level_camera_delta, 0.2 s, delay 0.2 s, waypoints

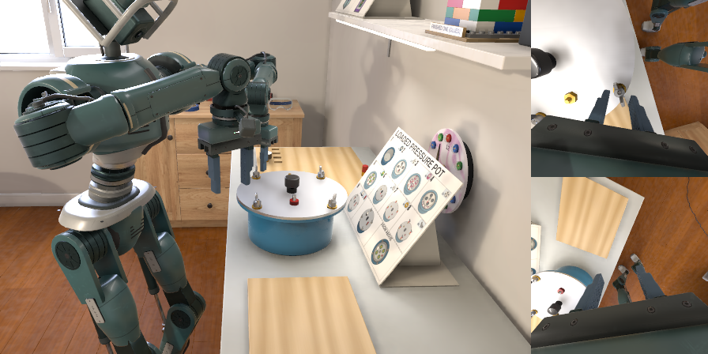R -62 341 777, 0 100 0, -79 0 -62, 58. L -19 465 1184, 0 100 1, -84 0 54, 34. Base. Camera 635, 1 39 92, 100 -1 0

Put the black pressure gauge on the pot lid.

R500500500 L508499612500500500528 B500500500
